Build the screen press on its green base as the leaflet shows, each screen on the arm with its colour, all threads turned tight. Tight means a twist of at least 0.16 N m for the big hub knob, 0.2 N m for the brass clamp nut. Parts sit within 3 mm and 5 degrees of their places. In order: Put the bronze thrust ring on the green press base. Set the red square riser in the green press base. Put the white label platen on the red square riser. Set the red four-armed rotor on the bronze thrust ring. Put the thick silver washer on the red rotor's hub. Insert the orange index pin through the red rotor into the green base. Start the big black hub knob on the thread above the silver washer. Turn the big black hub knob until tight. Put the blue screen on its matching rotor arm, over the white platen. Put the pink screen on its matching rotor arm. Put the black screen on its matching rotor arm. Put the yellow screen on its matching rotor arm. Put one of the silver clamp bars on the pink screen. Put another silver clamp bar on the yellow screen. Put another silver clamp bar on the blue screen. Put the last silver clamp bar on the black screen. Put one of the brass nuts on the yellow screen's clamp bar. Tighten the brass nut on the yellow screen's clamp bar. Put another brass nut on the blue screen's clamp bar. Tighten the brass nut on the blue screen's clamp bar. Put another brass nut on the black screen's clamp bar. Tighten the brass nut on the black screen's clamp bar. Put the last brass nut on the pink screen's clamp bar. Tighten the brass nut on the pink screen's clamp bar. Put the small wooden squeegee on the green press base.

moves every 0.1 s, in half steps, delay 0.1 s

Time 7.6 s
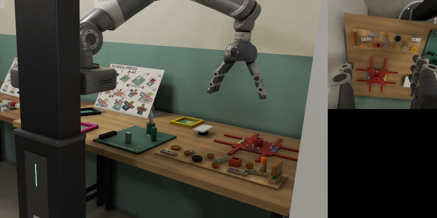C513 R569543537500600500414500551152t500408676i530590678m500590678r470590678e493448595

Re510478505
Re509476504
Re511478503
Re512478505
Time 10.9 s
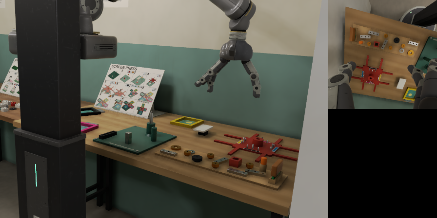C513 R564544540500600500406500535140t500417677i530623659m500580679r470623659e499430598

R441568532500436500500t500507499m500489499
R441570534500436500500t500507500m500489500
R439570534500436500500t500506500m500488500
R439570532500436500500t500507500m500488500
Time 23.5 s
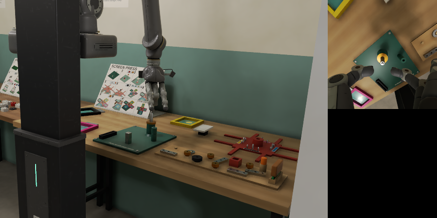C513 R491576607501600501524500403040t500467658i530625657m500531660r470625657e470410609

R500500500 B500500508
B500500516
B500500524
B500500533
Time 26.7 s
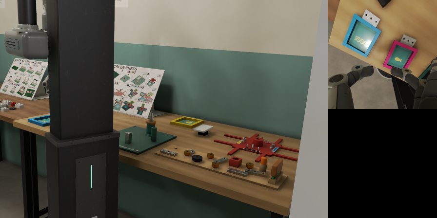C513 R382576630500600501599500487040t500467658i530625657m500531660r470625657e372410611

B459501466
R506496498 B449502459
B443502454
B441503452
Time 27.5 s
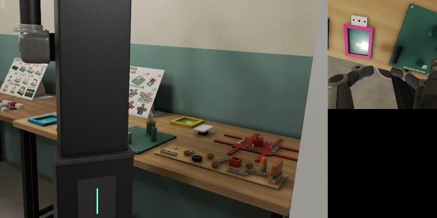C513 R429575599500600501593501463040t500467658i530625657m500531660r470624657e412410585

B479501484
R496502501 B493500494
B500500492
B501500480
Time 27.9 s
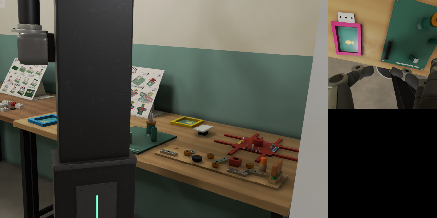C513 R436575592500600501591501459040t500467658i530625657m500531660r470624657e421410577

B500500467
R504500499 B500500456
B500500446
R501500502 B500500438
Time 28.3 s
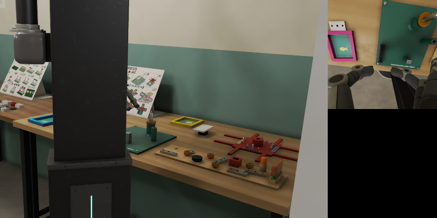C513 R447576593500600501586500449040t500467658i530625657m500531660r470624657e428410579

B500500432
B500500427
B500500425
B501500424
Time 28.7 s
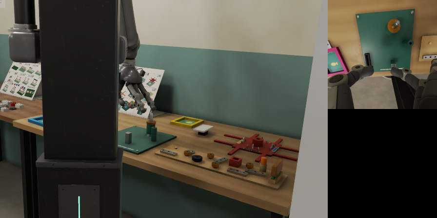C513 R468576590500600501573500432040t500467658i530625657m500531660r470624657e446410580

B501500426
B500501429
B499500435
B500500443
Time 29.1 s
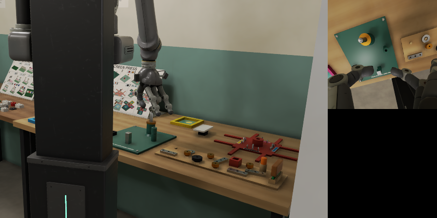C513 R489576583500600501556500417040t500467658i530625657m500531660r470624657e466410578

B500500453
B500500463
B500500474
B500501486
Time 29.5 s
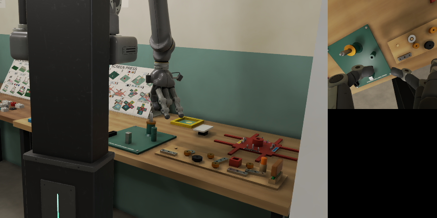C513 R501576576501600501545500411040t500467658i530625657m500531660r470624657e479410573

R498500501
hold
R498500501
hold
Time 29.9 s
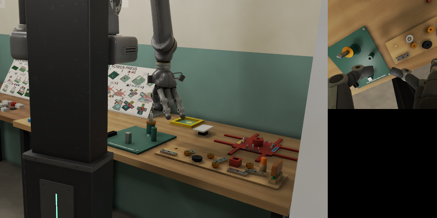C513 R502576575501600501543500410040t500467658i530625657m500531660r470624657e481410573

hold
B500500500
Rt500493507m500507507
Rt500477517m500526517
Rt500457519m500546518
Rt500451511m500548509
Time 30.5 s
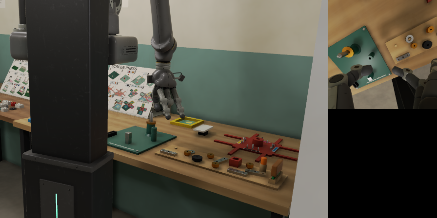C513 R502576575501600501543500410059t500459666i530625657m500541669r470624657e481410573

Rt500467503
Rt500481497m500514498
Rt500492497
hold
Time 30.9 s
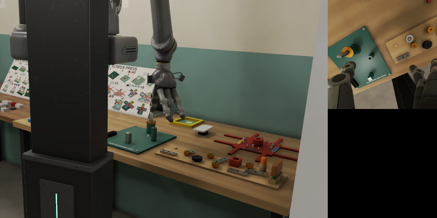C513 R502576575501600501543500410152t500412677i530625657m500589678r470624657e481410573

R503496497500498500500t500502499m500496500
R519484486500482500500t500511500m500488500
R536472475500464500500t500512500m500488500
R555486461500452500500t500511500m500489500
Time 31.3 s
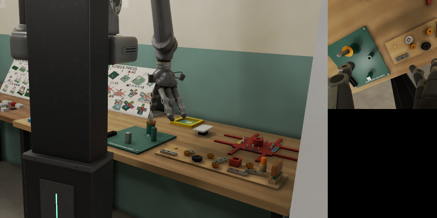C513 R504574574501600501549500413147t500414676i530625657m500584678r470624657e481409571

R569506451500444500500t500508500m500489500
R578518444498440501500t500506500m500489500
R581522443498436501500t500506500m500489500
R579522442500432500500t500506500m500489500
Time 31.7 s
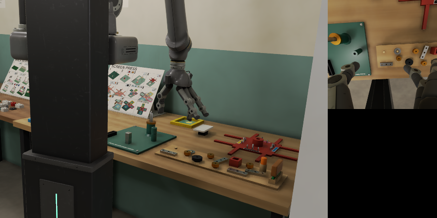C513 R518574564500600501580500440120t500425677i530625657m500569678r470624657e495409563

R583522441500432500500t500507500m500489500
R585522440500434500500t500508499m500489500
R583524443500434500500t500509499m500488500
R581522443500434500500t500509500m500488500
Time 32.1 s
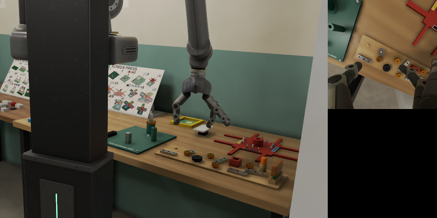C513 R537579551500600500599500489099t500433676i530625657m500555678r470624657e512414551

R581522441500434500500t500509500m500488500
R583522441499432498500t500509500m500488500
R583522441501432498500t500509500m500490500
R579526444501434498500t500509500m500495500
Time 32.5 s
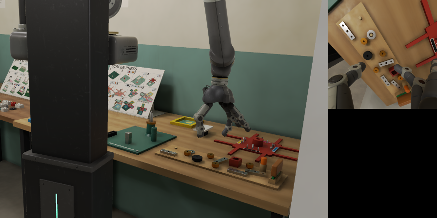C513 R555584538499600500591501541075t500443676i530625657m500541678r470624657e525421539

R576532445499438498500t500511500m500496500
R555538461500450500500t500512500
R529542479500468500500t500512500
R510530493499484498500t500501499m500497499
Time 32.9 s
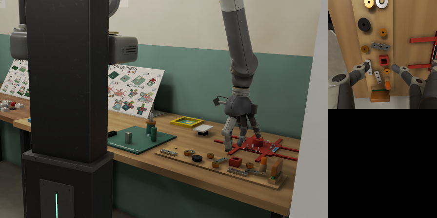C513 R571591527499600500562501578057t500454676i530625657m500535678r470624657e534431526

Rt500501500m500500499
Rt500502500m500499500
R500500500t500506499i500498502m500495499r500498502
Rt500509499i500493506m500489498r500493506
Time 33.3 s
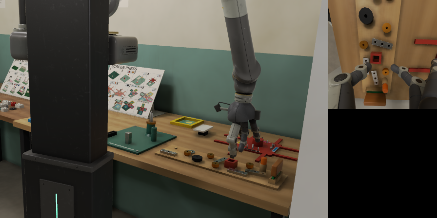C513 R572595526500600500557500582051t500459676i530625657m500533678r470624657e536434525

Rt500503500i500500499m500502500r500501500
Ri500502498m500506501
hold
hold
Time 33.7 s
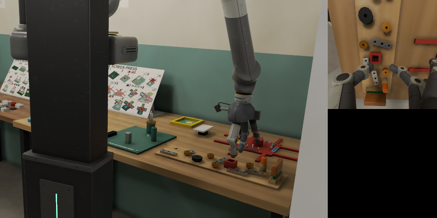C513 R573595526500600500557500582044t500464676i530623658m500531677r470623658e536434525

hold
R486494494
R474492489
R473498487502500499500
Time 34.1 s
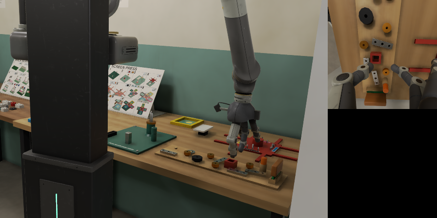C513 R571595526500600500557500582047t500464676i530625657m500534678r470625657e536433525

R478504488
R486504494
hold
hold
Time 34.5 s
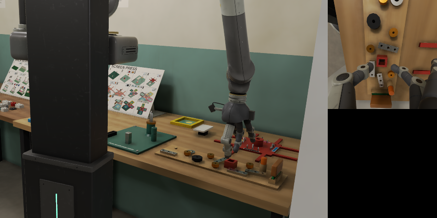C513 R567595523500600501557499582047t500464676i530625657m500534678r470625657e536432522

hold
R502522499500502500500
R502544499498504501500
R500544500
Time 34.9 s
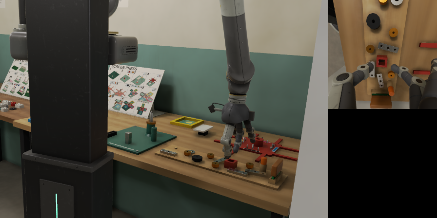C513 R567597523500600501557500582047t500464676i530625657m500534678r470625657e537434522

R500532500
R498518501
hold
hold
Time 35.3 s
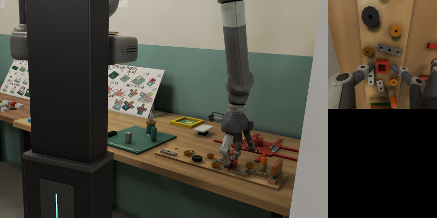C513 R567604523500600500558501581047t500464676i530625657m500534678r470625657e539440523

R500502500t500504500m500496500
hold
Rt500504500m500496500
Rt500504500m500496500
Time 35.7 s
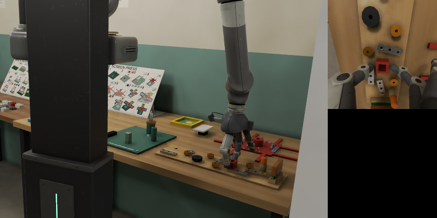C513 R567604523500600499558501581043t500465676i530625657m500531678r470625657e539440523

Rt500504500m500496500
Rt500504500m500496500
Rt500504500m500496500
Rt500504500m500496500
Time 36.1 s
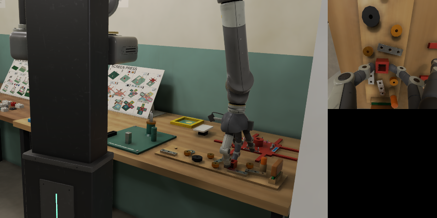C513 R567604523500600499558501581035t500468676i530625657m500527678r470625657e539440524

Rt500501500m500499500
Rt500505499i500497502m500492498r500497502
Rt500511497i500493506m500484494r500493506
Rt500515496i500492506m500478492r500492506
Ri500492506m500480493r500492506
